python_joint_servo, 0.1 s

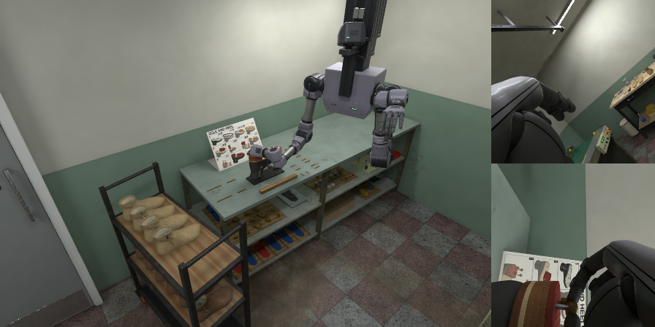R joints 1 4 82 -70 -95 43, 339 -464 219, -58 -61 -54, 56 -78 28, 3, tips 15 32 109, 22 56 110, 5 44 65, -12 42 58, -28 40 53. L joints 44 12 138 1 -105 0, 514 339 673, 63 20 -75, -77 -1 -64, 96, tips 15 12 123, 26 -105 124, 5 -106 125, -16 -106 122, -40 -102 103. Torso joints 658. Base. Camera 1676 587 1232, -65 -54 -54, -63 78 -3
right.servo_j([0.012, 0.062, 1.434, -1.222, -1.654, 0.757])
right.gripper.move(0.003)
right.move_thumb(0.015, 0.032, 0.109)
right.move_index(0.022, 0.056, 0.110)
right.move_middle(0.005, 0.044, 0.065)
right.move_ring(-0.012, 0.042, 0.058)
right.move_little(-0.028, 0.040, 0.053)
left.servo_j([0.766, 0.216, 2.409, 0.010, -1.834, 0.005])
left.gripper.move(0.096)
left.move_thumb(0.015, 0.012, 0.123)
left.move_index(0.026, -0.105, 0.124)
left.move_middle(0.005, -0.106, 0.125)
left.move_ring(-0.016, -0.106, 0.122)
left.move_little(-0.040, -0.102, 0.103)
torso.move(0.658)
base.move(0.000, 0.000, 0.000)

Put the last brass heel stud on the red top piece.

right.servo_j([0.013, 0.062, 1.432, -1.222, -1.654, 0.758])
right.gripper.move(0.000)
right.move_thumb(0.016, 0.037, 0.107)
right.move_index(0.022, 0.051, 0.108)
right.move_ring(-0.011, 0.041, 0.058)
right.move_little(-0.027, 0.039, 0.053)
